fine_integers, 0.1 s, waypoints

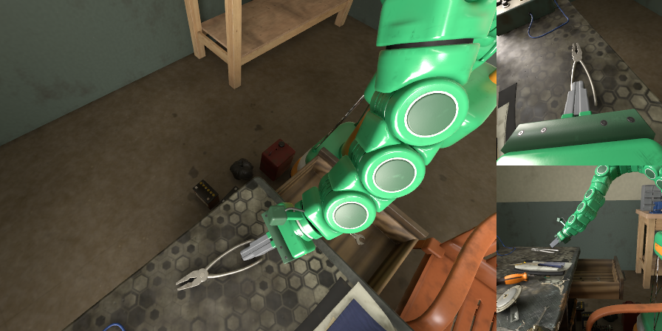R 783 25 807, 73 -24 -64, -32 -95 0, 0. Camera 842 62 1293, -34 -34 -88, -75 66 3
78265,2455,80687,26979,-4397,12569,0

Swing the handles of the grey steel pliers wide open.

78146,2373,79328,27058,-4251,12489,15
